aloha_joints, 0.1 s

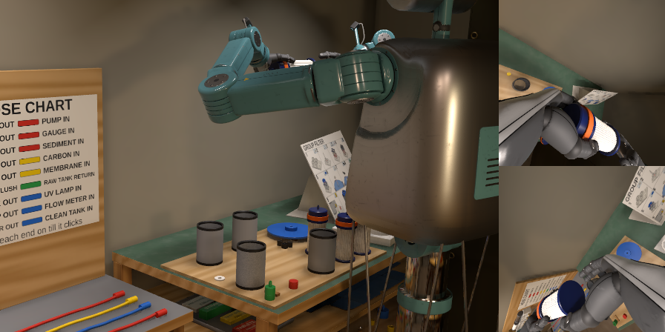R joints 54 15 -9 96 70 -94 113, 528 -79 549, 0 100 0, 57 0 -82, 77, tips 15 1 124, 23 92 125, 7 93 125. L joints 74 37 -53 96 93 -58 123, 528 32 548, 0 -100 0, -57 0 82, 46, tips 15 -16 124, 24 -76 125, 6 -77 125. Torso joints 488. Base. Camera -934 1183 658, 80 -56 -21, -57 -82 3
[1.286, 0.654, -0.928, 1.683, 1.620, -1.009, 2.142, 0.48, 0.015, -0.016, 0.124, 0.024, -0.076, 0.125, 0.006, -0.077, 0.125, 0.950, 0.266, -0.158, 1.668, 1.229, -1.648, 1.972, 0.80, 0.015, 0.001, 0.124, 0.023, 0.092, 0.125, 0.007, 0.093, 0.125, 0.488, 0.000, 0.000, 0.000]

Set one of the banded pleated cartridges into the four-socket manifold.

[1.284, 0.656, -0.927, 1.684, 1.622, -1.008, 2.139, 0.32, 0.016, -0.034, 0.121, 0.023, -0.066, 0.123, 0.006, -0.067, 0.123, 0.950, 0.238, -0.188, 1.682, 1.192, -1.627, 2.003, 0.80, 0.015, 0.002, 0.124, 0.023, 0.092, 0.125, 0.007, 0.092, 0.125, 0.488, 0.000, 0.000, 0.000]
